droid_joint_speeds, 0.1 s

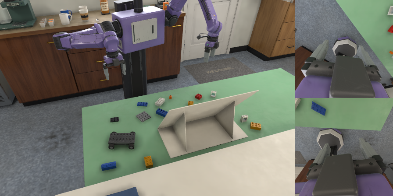R joints 147 90 43 133 -43 -120 84, 360 -330 192, 0 0 -100, 0 -100 0, 94. L joints 158 14 -5 115 -5 -49 39, 449 320 162, 1 0 -100, 39 -92 0, 94. Torso joints 655. Base. Camera 1323 -643 787, -69 37 -62, 50 87 -3

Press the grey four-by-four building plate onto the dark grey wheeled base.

[-0.01, -0.02, -0.01, -0.01, -0.01, 0.02, -0.01, 0.00, -0.01, 0.00, 0.00, -0.01, 0.00, -0.01, 0.00, 0.00, 0.000, 0.264, -0.002, -0.16]
